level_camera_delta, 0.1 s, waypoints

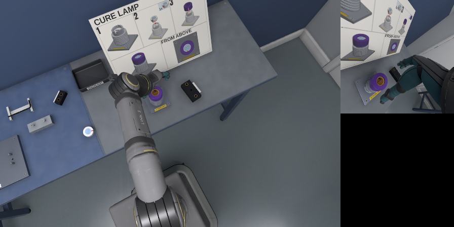R -57 752 328, 0 100 0, 69 0 72, 81, tips 13 -10 103, 18 89 104, 3 90 105. Base. Camera 904, 0 96 29, 100 0 0

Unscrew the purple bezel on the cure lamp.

R500503501500514500498t500505501i500495501m500495500 B500500500
